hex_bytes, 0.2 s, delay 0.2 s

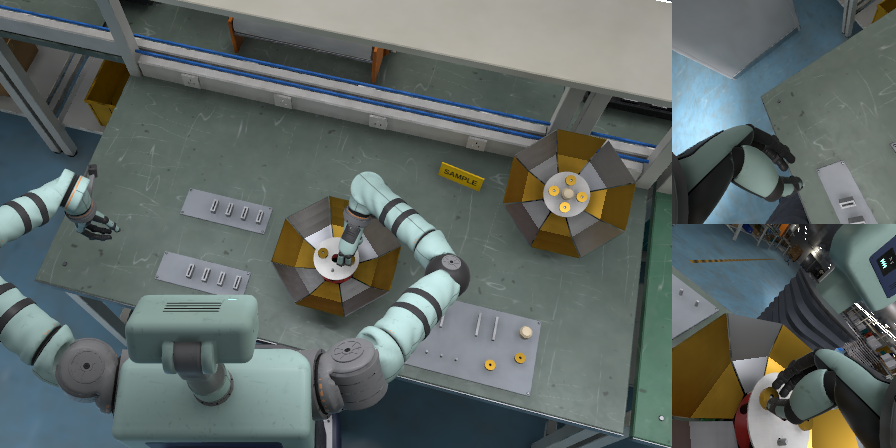R 10 1594 633, -1 100 -1, -50 -2 -87, 10, tips 13 28 104, 20 51 105, 5 51 105. L -543 1501 662, 59 80 -1, 80 -59 15, 16, tips 13 -25 105, 20 -54 105, 6 -54 106. Base. Camera 1718, -1 91 41, 100 1 0

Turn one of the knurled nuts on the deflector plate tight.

80C7F7823800800800E0E800800800800800800800800800800800800800800800CAC800800800800800800800800800800800800
